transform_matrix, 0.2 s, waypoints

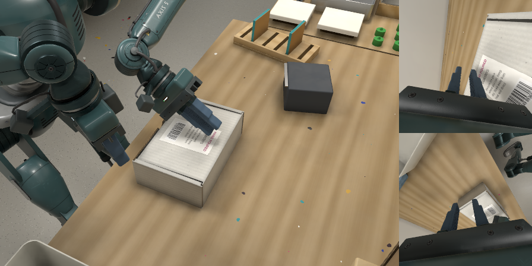R 450 -199 201, 14 19 -97, -91 40 -6, 30. L 521 1 122, 82 8 -57, -57 -5 -82, 19. Base. Camera 776 -486 660, -35 61 -71, 87 50 0
right matrix: -0.382 -0.913 0.144 0.450 -0.895 0.404 0.189 -0.199 -0.231 -0.057 -0.971 0.201; gripper: 0.030
left matrix: 0.099 -0.570 0.816 0.521 -0.995 -0.052 0.084 0.001 -0.005 -0.820 -0.573 0.122; gripper: 0.019
base: 0.000 0.000 0.000

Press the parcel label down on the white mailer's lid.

right matrix: -0.388 -0.910 0.148 0.450 -0.891 0.411 0.194 -0.198 -0.237 -0.057 -0.970 0.201; gripper: 0.065
left matrix: 0.094 -0.570 0.816 0.512 -0.996 -0.048 0.081 0.018 -0.007 -0.820 -0.572 0.157; gripper: 0.054
